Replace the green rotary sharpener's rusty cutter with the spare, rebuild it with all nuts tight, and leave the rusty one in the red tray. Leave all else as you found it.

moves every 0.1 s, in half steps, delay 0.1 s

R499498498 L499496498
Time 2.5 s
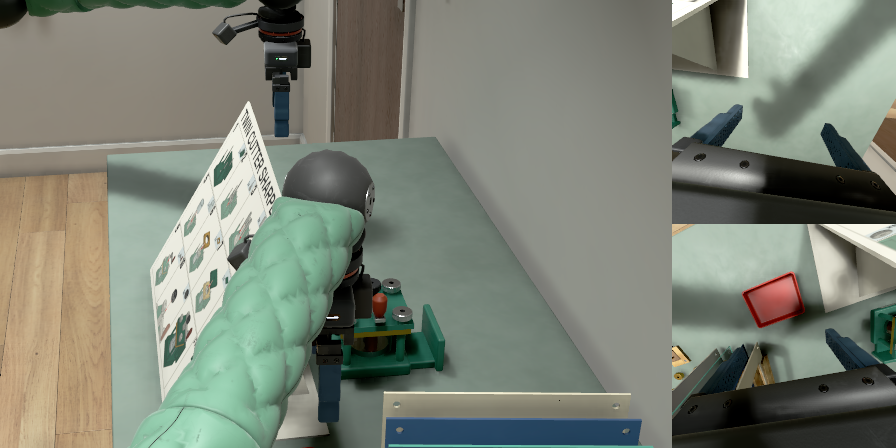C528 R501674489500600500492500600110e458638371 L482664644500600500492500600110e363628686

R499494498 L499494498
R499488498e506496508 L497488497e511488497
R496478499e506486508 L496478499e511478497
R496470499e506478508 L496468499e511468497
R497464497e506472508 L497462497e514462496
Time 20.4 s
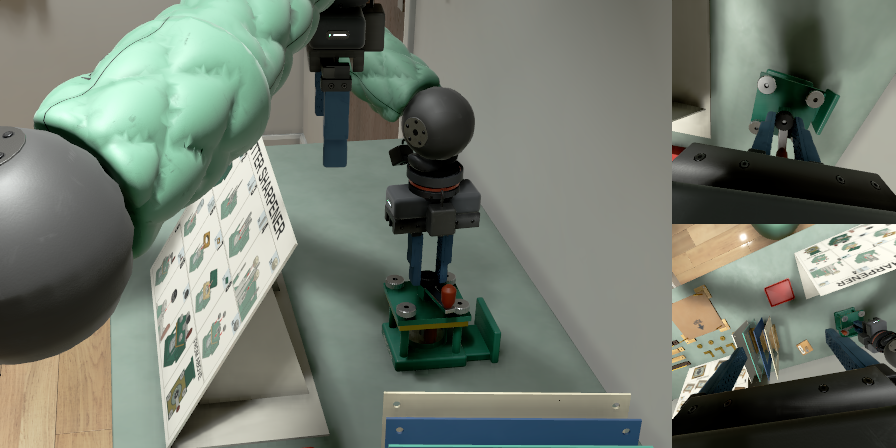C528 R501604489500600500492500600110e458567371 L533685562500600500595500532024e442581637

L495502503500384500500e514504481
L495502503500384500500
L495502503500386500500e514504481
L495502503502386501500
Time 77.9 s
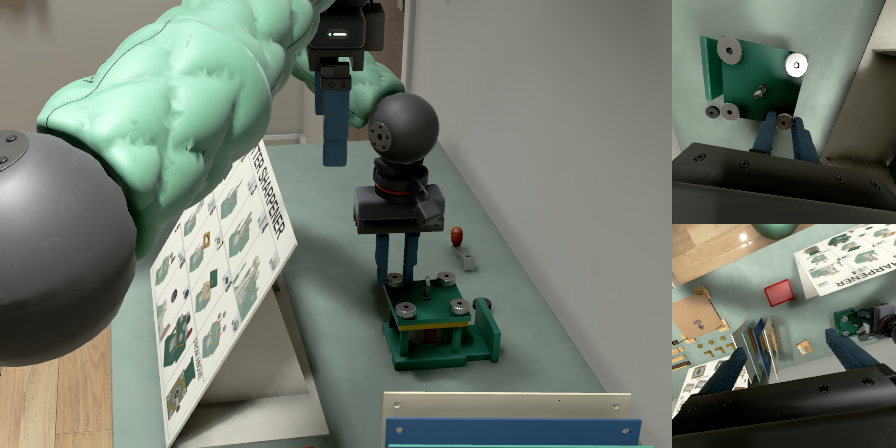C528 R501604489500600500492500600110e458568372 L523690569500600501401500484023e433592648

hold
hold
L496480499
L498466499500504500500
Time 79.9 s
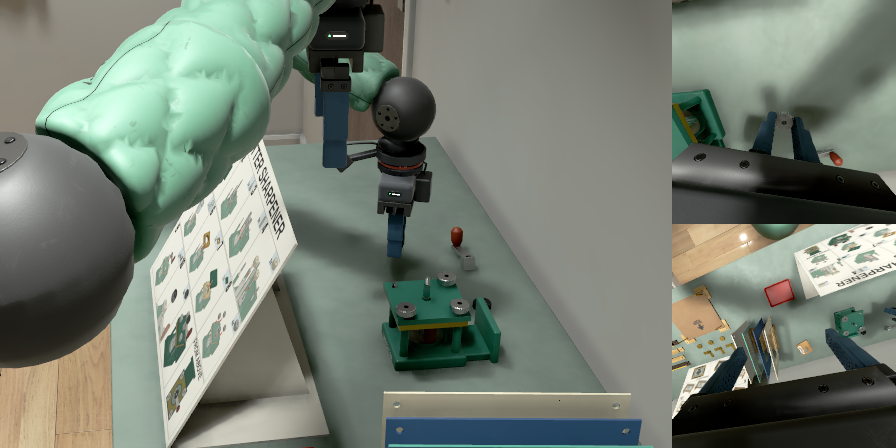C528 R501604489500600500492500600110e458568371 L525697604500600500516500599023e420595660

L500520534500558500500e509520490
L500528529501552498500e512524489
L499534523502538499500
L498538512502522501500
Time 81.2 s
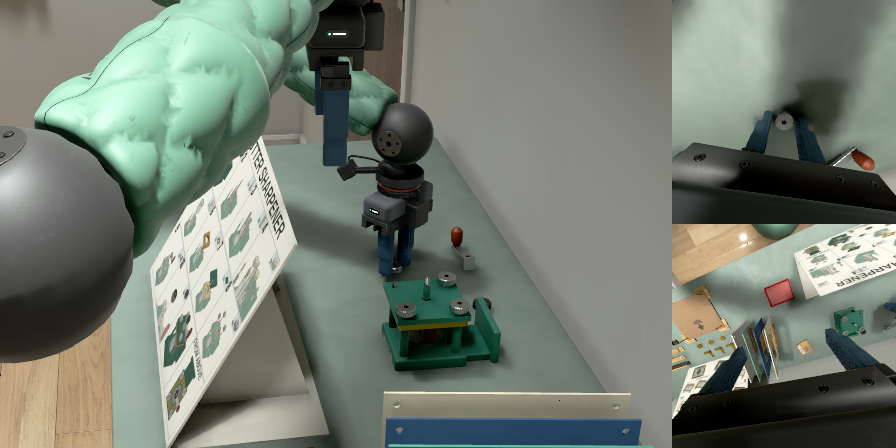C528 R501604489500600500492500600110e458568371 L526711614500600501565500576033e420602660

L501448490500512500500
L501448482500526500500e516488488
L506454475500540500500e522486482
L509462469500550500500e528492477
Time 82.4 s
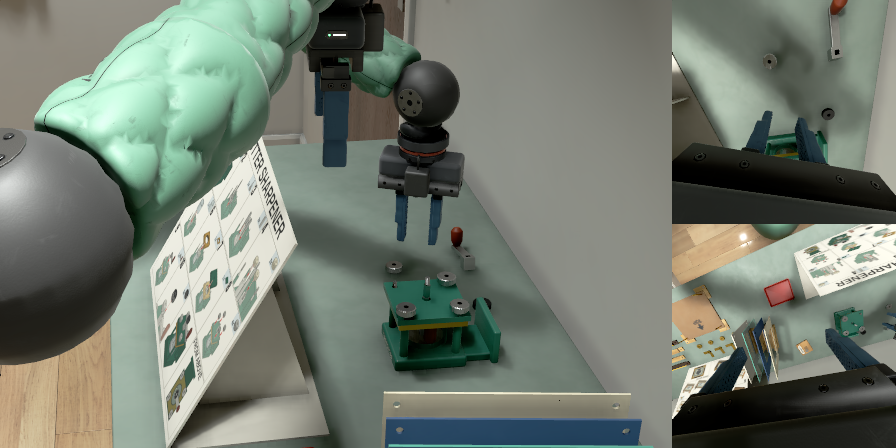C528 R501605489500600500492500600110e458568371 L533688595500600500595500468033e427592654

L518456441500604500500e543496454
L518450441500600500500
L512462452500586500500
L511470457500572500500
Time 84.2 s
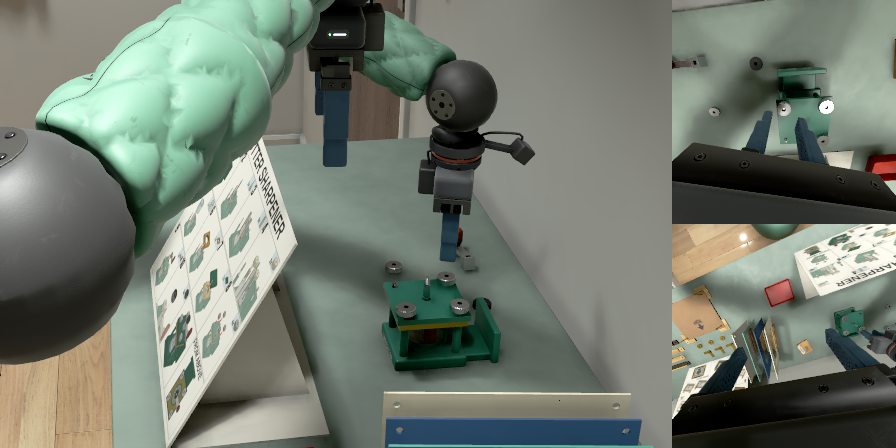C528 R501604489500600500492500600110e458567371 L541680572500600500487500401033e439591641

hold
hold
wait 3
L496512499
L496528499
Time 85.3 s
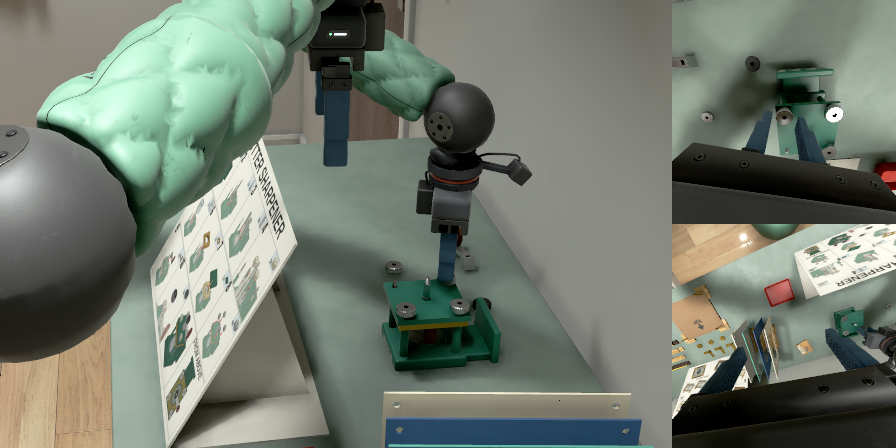C528 R501604489500600500492500600110e458567371 L540688572500600500487500401033e439593640

L498510499
L498500499
hold
L498496499501500498485
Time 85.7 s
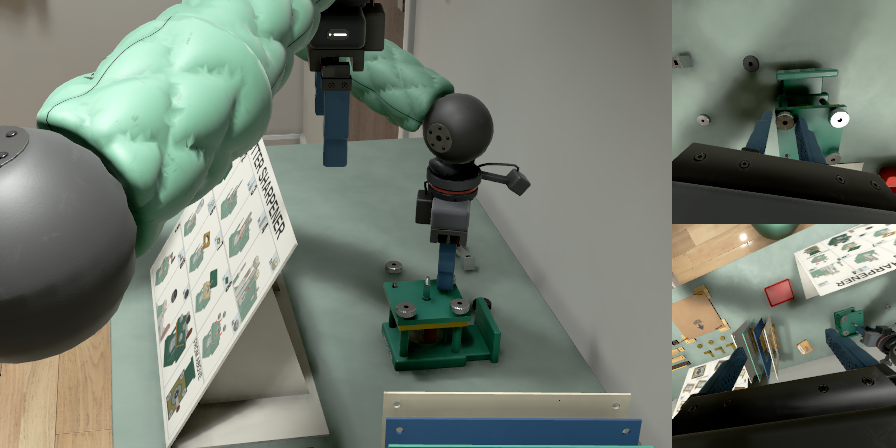C528 R501604489500600500492500600110e458567371 L540691572500600500487500401033e439596640

hold
L499496498500500500500
hold
hold
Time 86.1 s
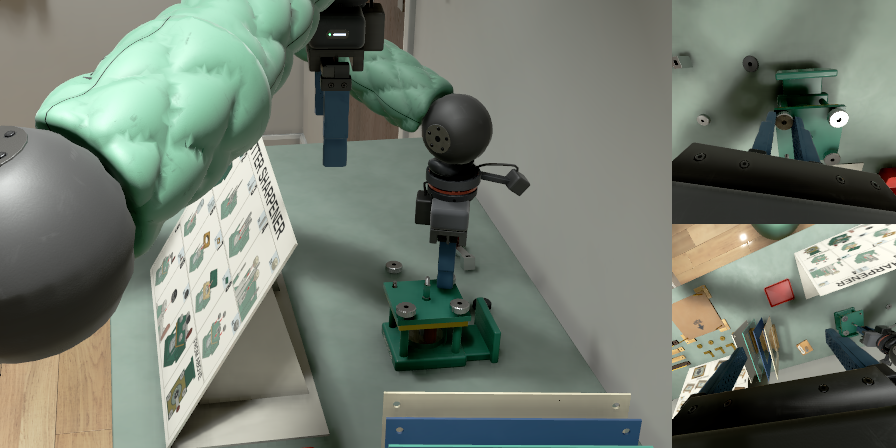C528 R501604489500600500492500600110e458567371 L540691572500600501487501401024e439595640

hold
L498496499500500500492
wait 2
L498496501500456500500
L498496501500410500500e511510484
L498496501501386498500
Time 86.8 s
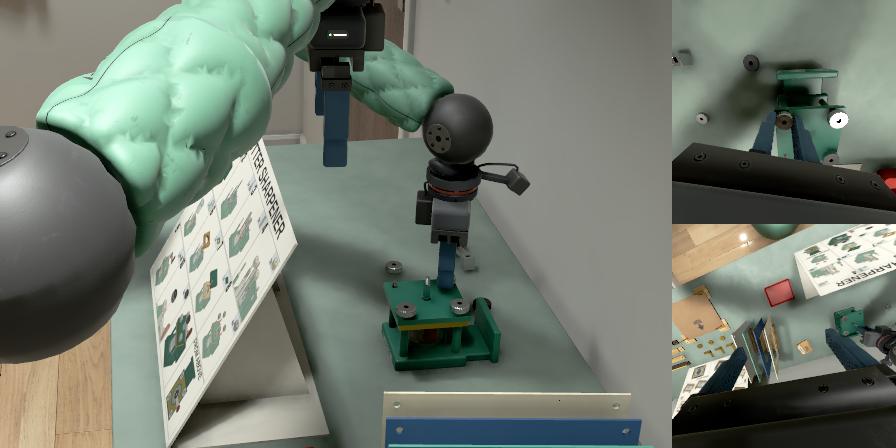C528 R501604489500600500492500600110e458567371 L540691572500600501489501401023e439596640

L498496501501382498500e513508483
L498496501501386498500
L498496501500386500500e514506481
L498496501500386500500
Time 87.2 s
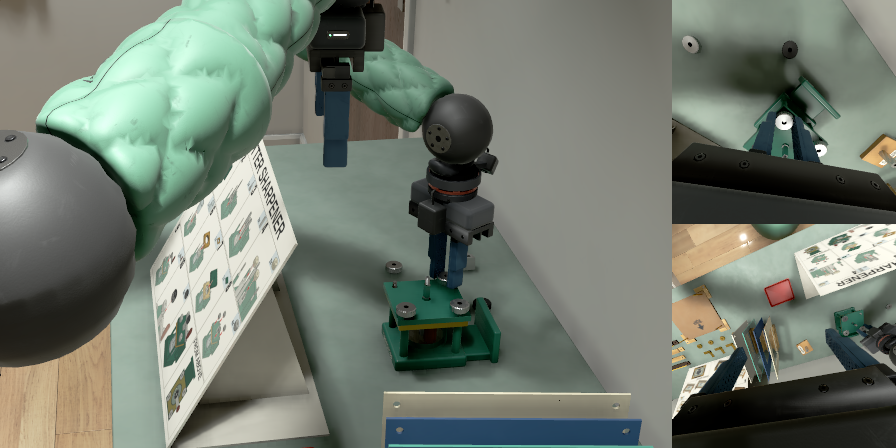C528 R501604489500600500492500600110e458568371 L540691572500600500570500429023e439595640

L498496501500386500500e514508481
L497496503500384500500
L497496503501384498500e513508483
L495496503501382498500
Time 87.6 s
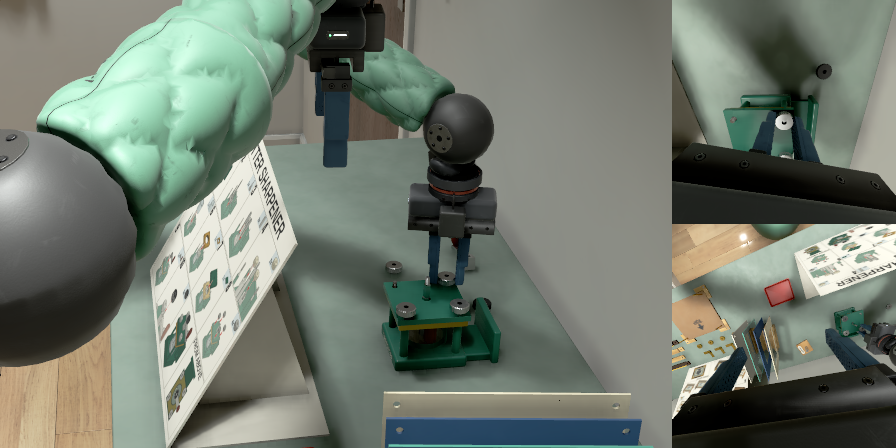C528 R501604489500600500492500600110e458568371 L541691572500600500600500502023e440595640

L495496503502384501500e511506483
L495496503500384500500
L495496503500386500500e516508480
L495496503500384500500
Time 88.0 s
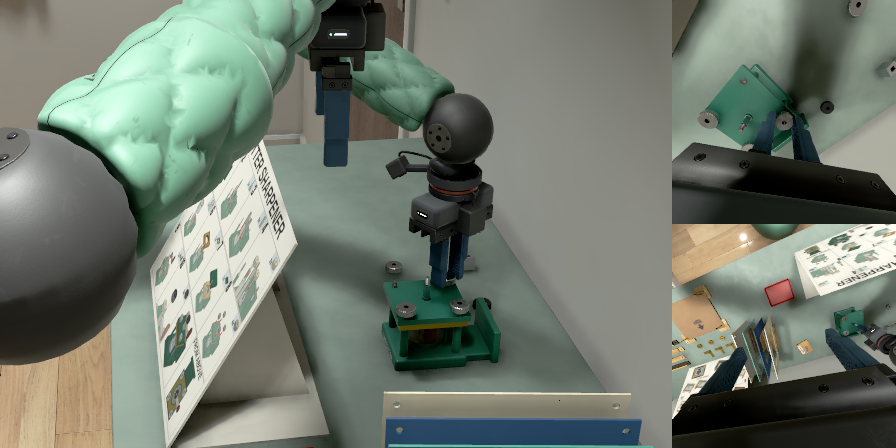C528 R501604489500600500492500600110e458567371 L541691572501600500567499575023e440594640

L493496502501386502500e511508483
L493496502499384502500
L494496500499386502500e511508483
L494496500500386500500
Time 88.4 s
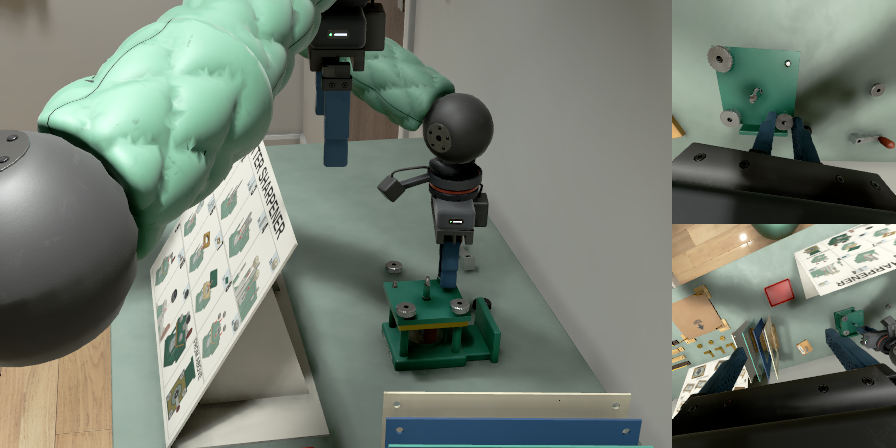C528 R501604489500600500492500600110e458567371 L541691572501600500501500600023e440594640

L494496500500384500500e514506481
L494496500500382500500
L494496500499386502500e514510481
L494496498500384500500
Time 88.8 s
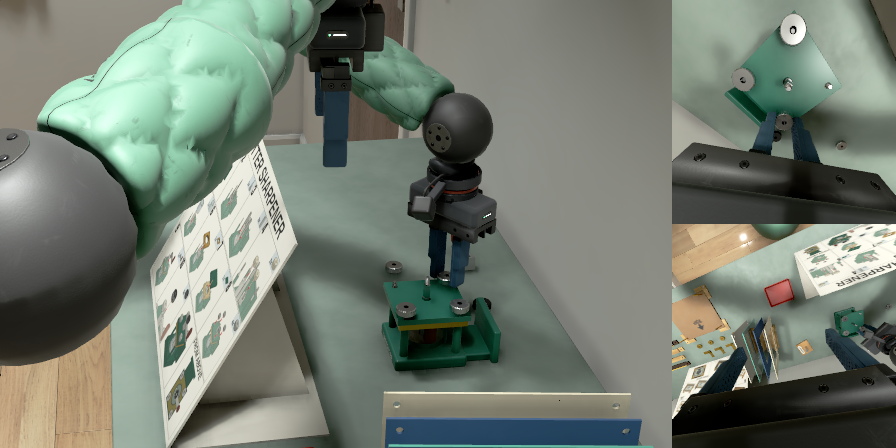C528 R501604489500600500492500600110e458567371 L541691572501600501421500562023e440593639

L494496498500386500510e514506481
L496496499500424500508
L496496499500464500500
L496498499
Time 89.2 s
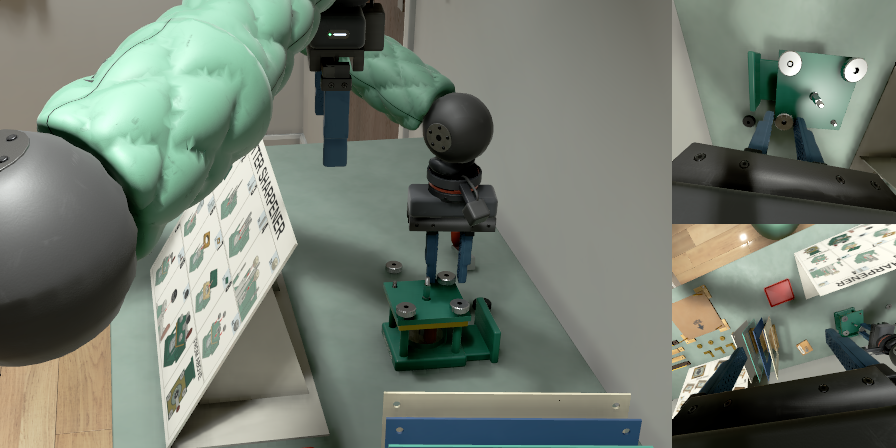C528 R501604489500600500492500600110e458568371 L541690572500600501400500494033e440592639

L496498499500502500500
L498498499500538500500
L498496499500580500500e511512484
L498498499500606500500
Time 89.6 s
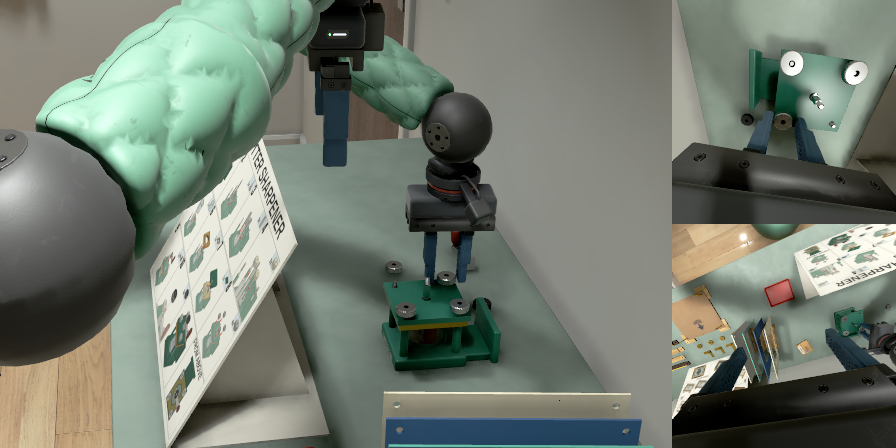C528 R501604489500600500492500600110e458568371 L540690572500600501400500500031e440593639

L499494498500614500500e511516484
L496498499500616500500
L499494498500616500500e511514484
L498496499502616501500
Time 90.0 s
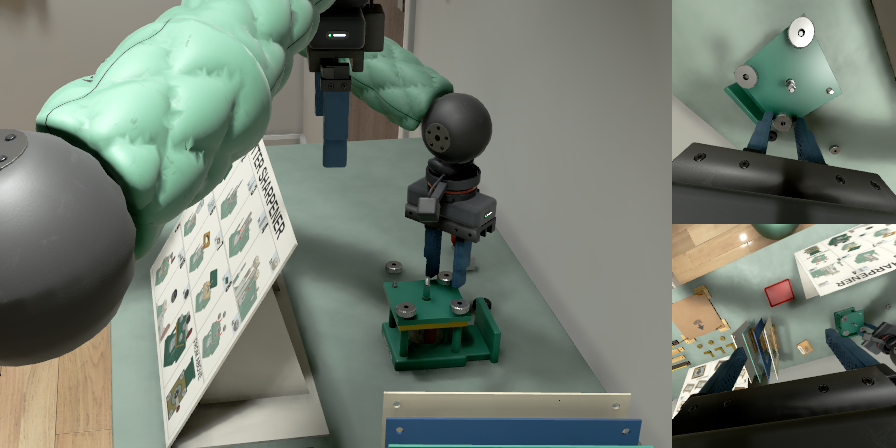C528 R501604489500600500492500600110e458568371 L540690572500600500429500570031e440594640

L498496499502614501500e511510483
L496498499501614502500
L498496499499616502500e511510483
L498500499500616500500
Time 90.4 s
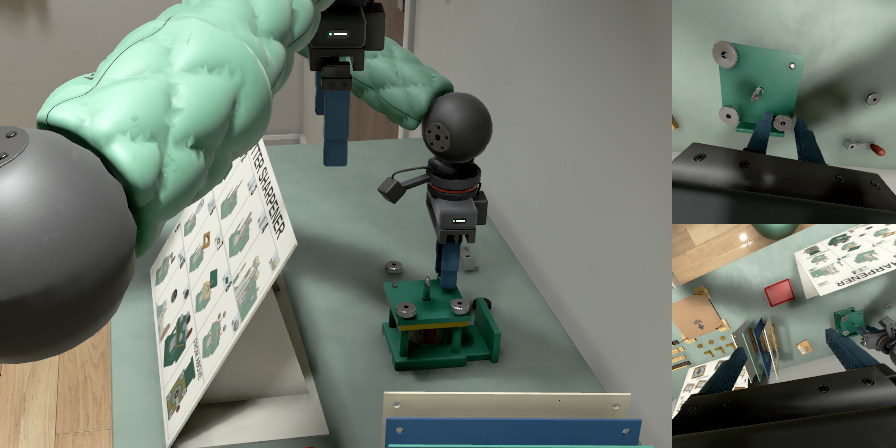C528 R501604489500600500492500600110e458567371 L540690572500600501502499600031e440594640

L498496499500614500500e511514484
L496498499500614500500
L498494499500614500500e511510484
L498496499500614500500
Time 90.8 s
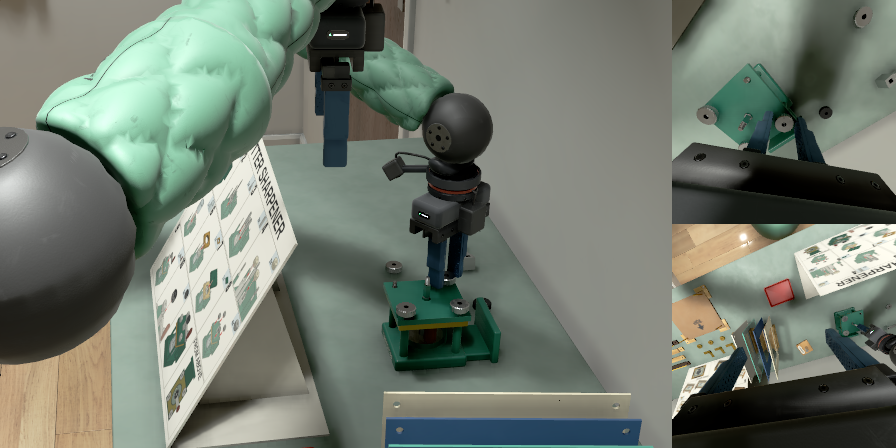C528 R501604489500600500492500600110e458567371 L540691572500600500567500574031e439595640

L499496498500614500500e514514481
L498498499500616500500
L498496499500616500500e514512481
L498496499500614500500
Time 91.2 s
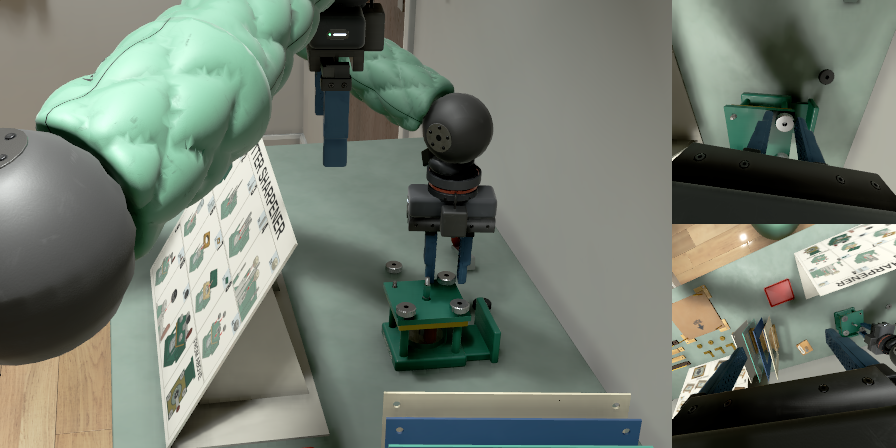C528 R501604489500600500492500600110e458568371 L540691572500600500600500491031e439595640

L498496499501614498500e513512483
L496498499501616498500
L498496499500614500500e511512484
L498496499502612501500
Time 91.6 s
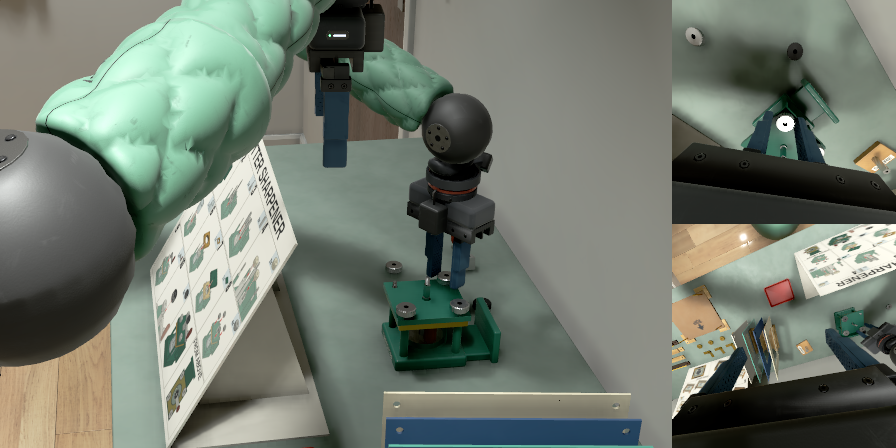C528 R501604489500600500492500600110e458568371 L540691572500600500561500421031e439596640

L498496499500612500487e514510481
L496496499500586500500
L498496499500544500500
hold
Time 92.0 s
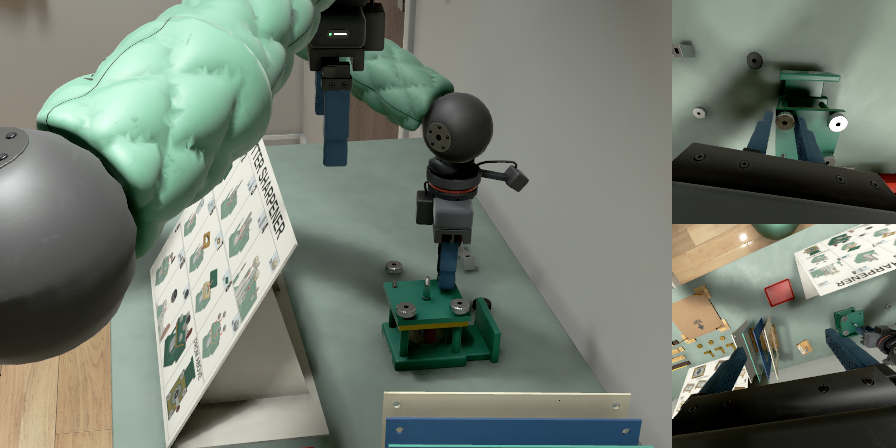C528 R501604489500600500492500600110e458567371 L540690572500600500497500400031e439595640

hold
L498498499500472500492
L498498499500428500500e514510481
L498498499500396500500
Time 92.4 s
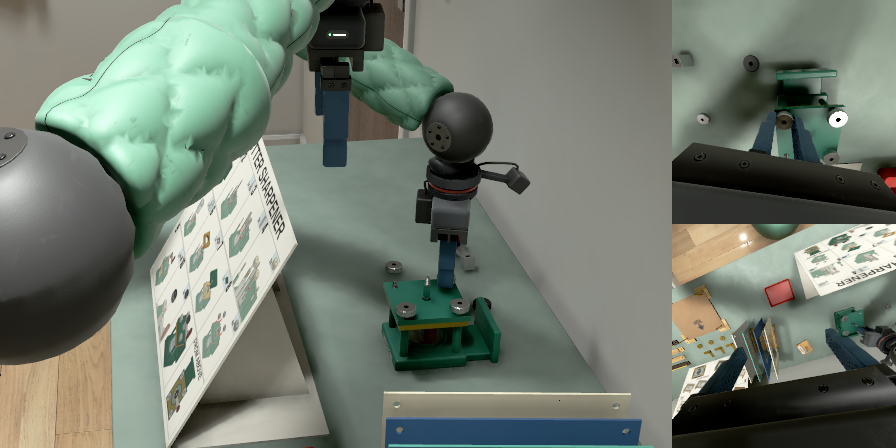C528 R501604489500600500492500600110e458567371 L540690572500600500493500400023e439596640

L498498499500386500500e508510486
L498498501501384498500
L498498501501382498500e511506484
L498498501500384500500
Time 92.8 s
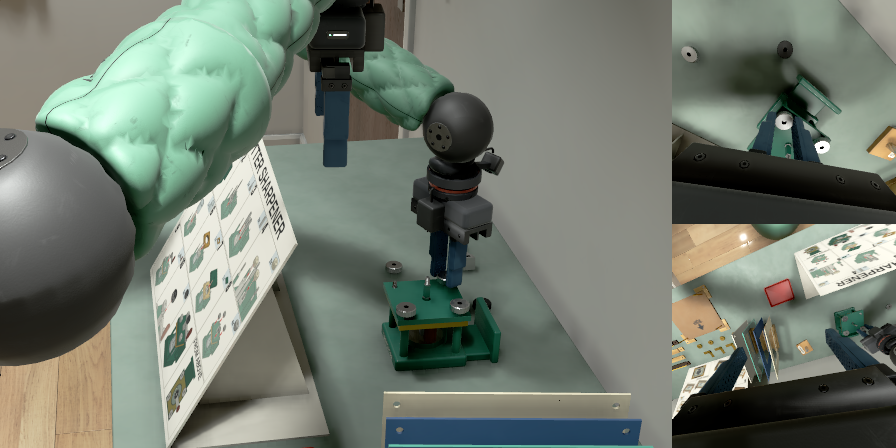C528 R501604489500600500492500600110e458568371 L540690572500600500564500423023e439595640

L498498501500384500500e514508481
L498498501500386500500
L498498501500384500500e511510484
L495498503500386500500
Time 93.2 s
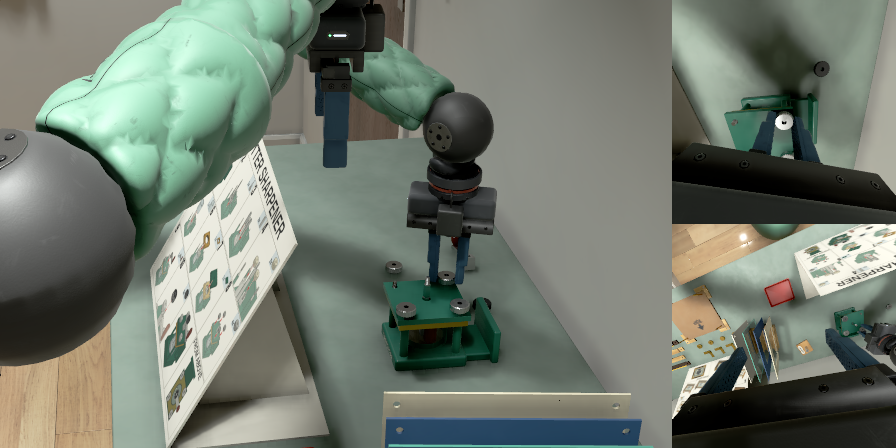C528 R501604489500600500492500600110e458568371 L541690572500600500600500495023e440595640

L495498503500388500500e511504484
L495498503502384501500
L496498501502386501500
L496498501502386501500e511512483
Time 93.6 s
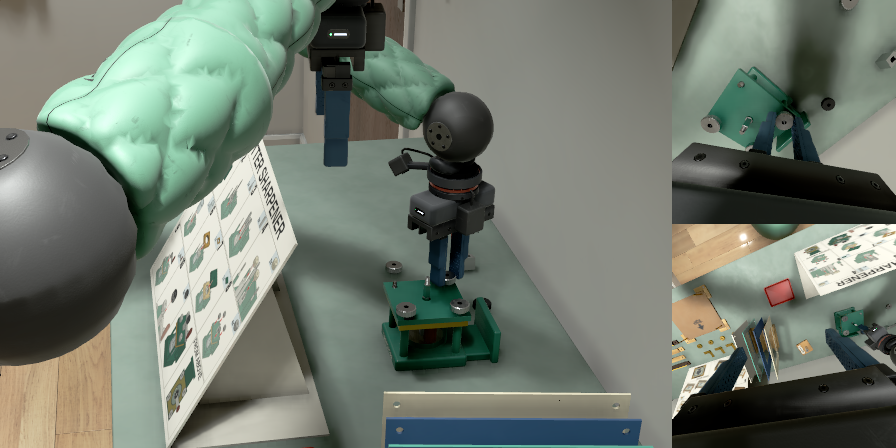C528 R501604489500600500492500600110e458567371 L541690572500600500572500569023e440594640

L496498501500384500500
L494498500500384500500e511508484
L494498500500384500500
L494498500500386500500e514504481
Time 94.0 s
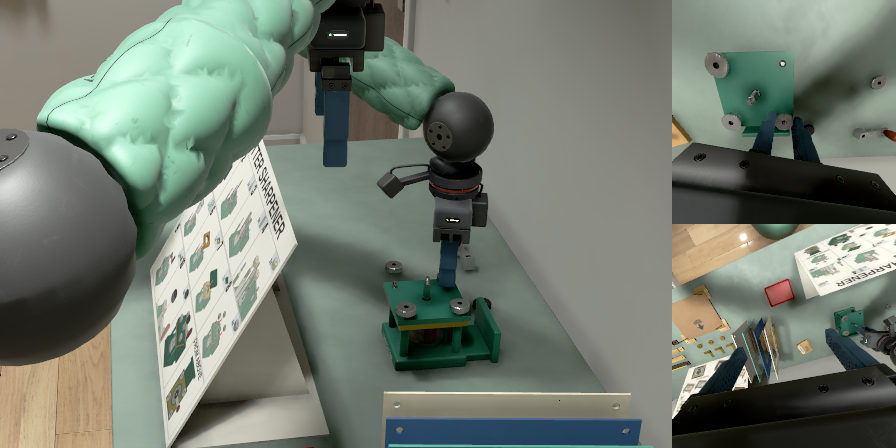C528 R501604489500600500492500600110e458568371 L541690572500600500509500600023e440594640

L494498500500386500500
L494498500500386500500e514506481
L494498500500386500500
L494498498500386500500e514508481
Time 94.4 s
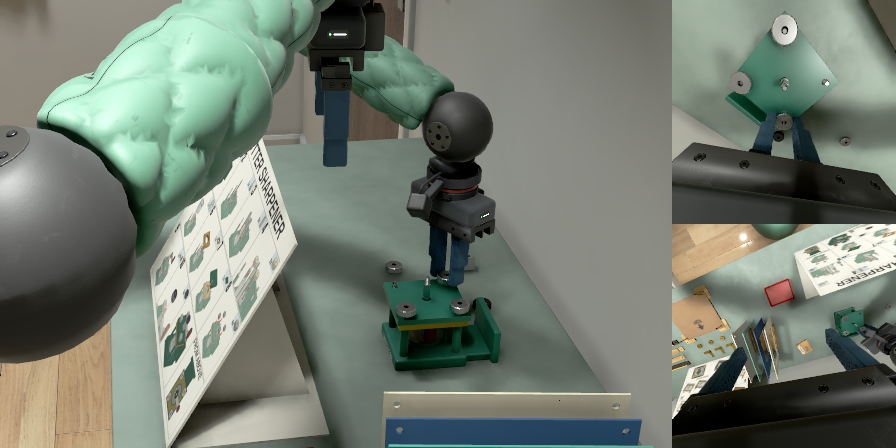C528 R501604489500600500492500600110e458567371 L541690572501600501426500568023e440593639

L494498498500384500500
L496498499500404500510
L496498499500446500508
hold
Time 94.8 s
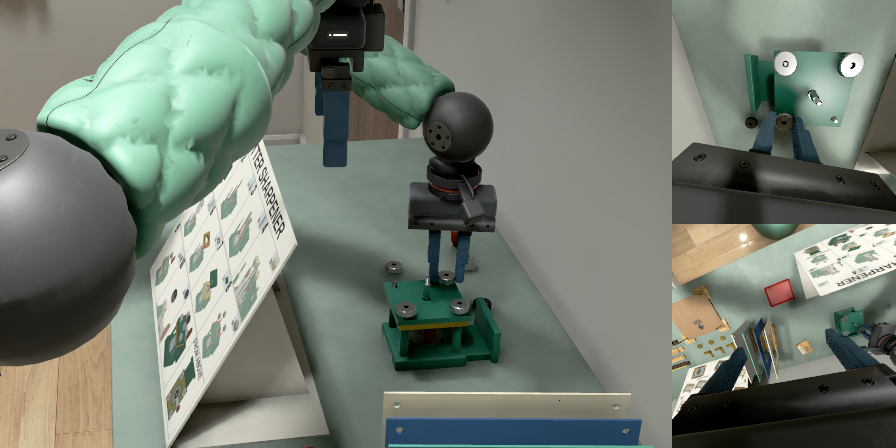C528 R501604489500600500492500600110e458567371 L541690572500600501400500498025e440592639

hold
hold
hold
L498496499500546500500e511510484
L496496499500590500500e511508484
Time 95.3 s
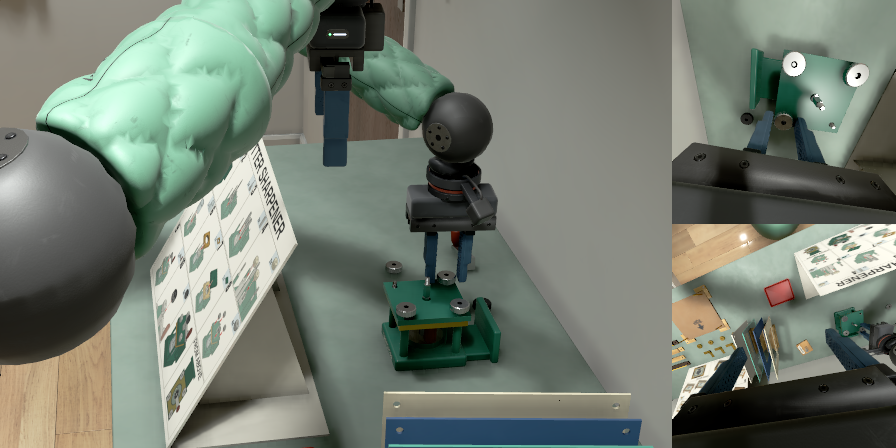C528 R501604489500600500492500600110e458568371 L540690572500600501400500490031e440593639

L496496499500612500500
L499496498499614502500e511514483
L498498499499616502500
L498496499500614500500e511512484
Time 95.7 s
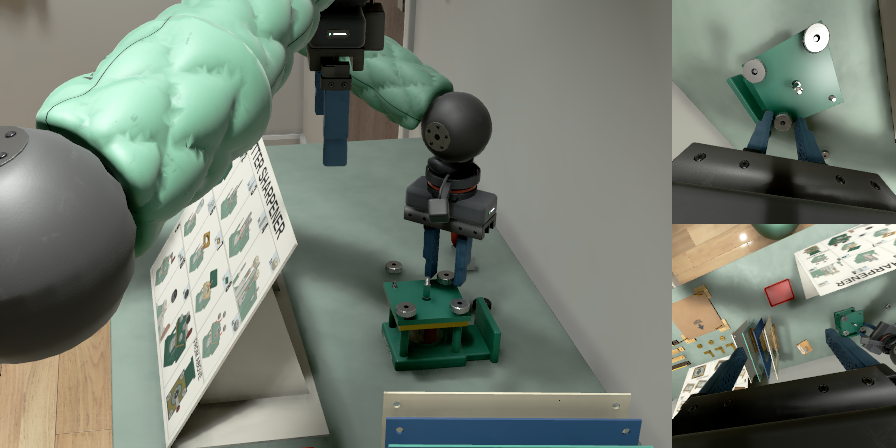C528 R501604489500600500492500600110e458567371 L540690572500600501413500549031e440593639

L498496499500616500500
L498496499500616500500
L496498499500614500500e511516484
L496498499500616500500
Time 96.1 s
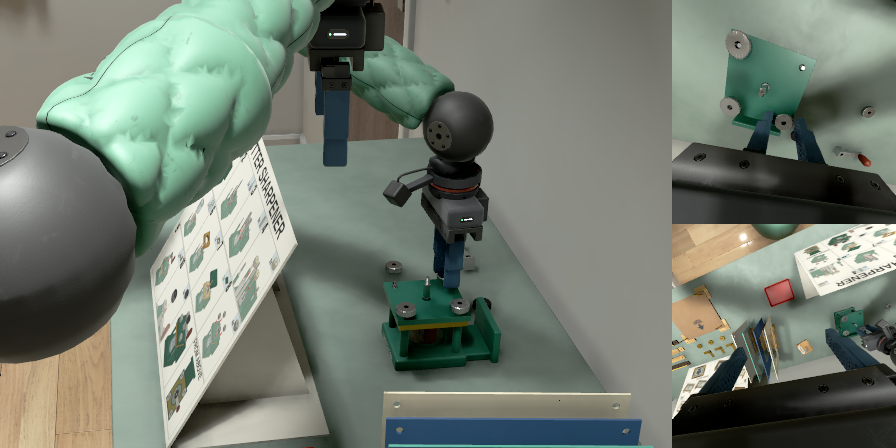C528 R501604489500600500492500600110e458567371 L541690572500600500486500599031e440594640

L499496498502614501500e511510483
L498498499502614501500
L498496499500616500500e511514484
L498496499500614500500
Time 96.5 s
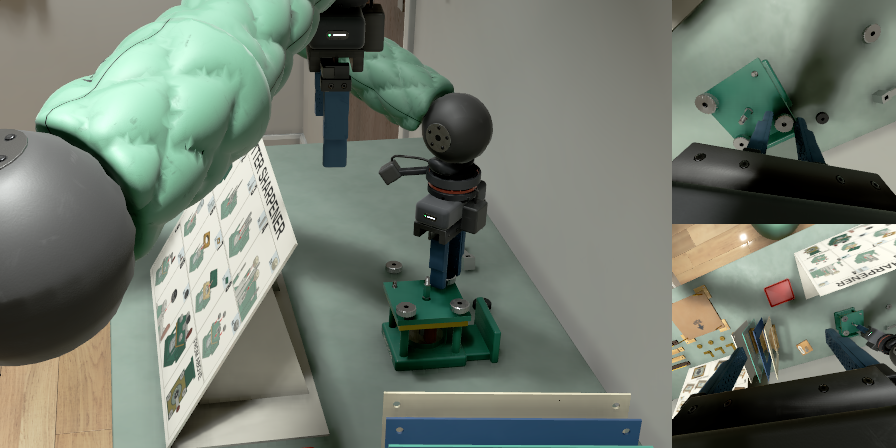C528 R501604489500600500492500600110e458568371 L540691572500600501555500584031e440594640

L498496499500614500500e514510481
L498498499500614500500
L498496499500612500500e511514484
L496498499500616500500
